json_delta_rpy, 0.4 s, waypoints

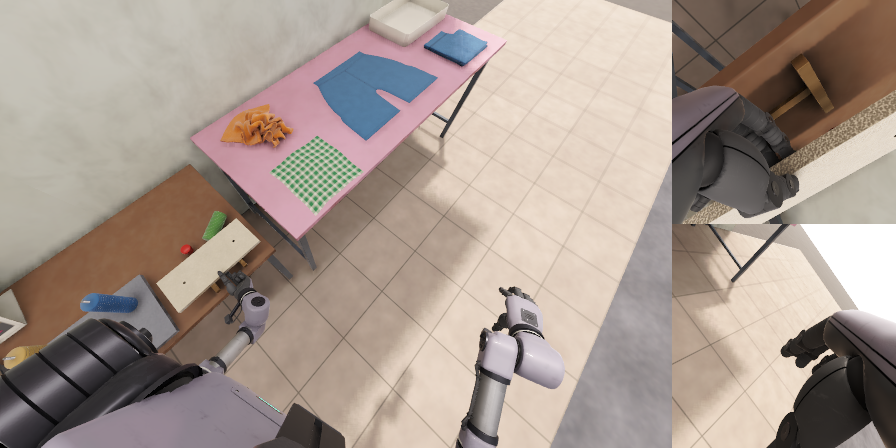R 469 -391 918, 16 -19 -97, 99 4 15, 96, tips 15 -12 123, 26 105 124, 5 106 125, -16 106 122, -40 102 103. L 151 480 790, 20 95 22, -5 -22 98, 10, tips 15 -43 123, 22 -67 125, 5 -68 123, -12 -43 55, -28 -40 51. Base. Head 28 67. Camera 212 27 1629, 35 19 -92, 47 -88 0

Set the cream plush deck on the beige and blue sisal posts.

{"right": {"position": {"x": 0.1, "y": 0.4, "z": -0.1}, "thumb": {"thumb_x": 0.0, "thumb_y": 0.1, "thumb_z": 0.0}, "index": {"index_x": 0.0, "index_y": -0.1, "index_z": 0.0}, "middle": {"middle_x": 0.0, "middle_y": -0.1, "middle_z": 0.0}, "ring": {"ring_x": 0.0, "ring_y": -0.1, "ring_z": 0.0}, "little": {"little_x": 0.0, "little_y": -0.1, "little_z": 0.0}}, "left": {"position": {"x": 92.9, "y": 52.3, "z": 111.8}, "rotation": {"roll": 3.7, "pitch": -5.3, "yaw": -10.3}, "grip": 0.01, "thumb": {"thumb_x": 6.0, "thumb_y": -30.0, "thumb_z": -17.0}, "index": {"index_x": -1.8, "index_y": 18.7, "index_z": -5.9}, "middle": {"middle_x": 0.0, "middle_y": 10.2, "middle_z": -3.5}, "ring": {"ring_x": 0.2, "ring_y": 0.4, "ring_z": 0.3}, "little": {"little_x": 0.4, "little_y": 0.8, "little_z": 0.6}}, "base": {"forward": -0.1, "left": 0.0, "turn_left": 0.0}}
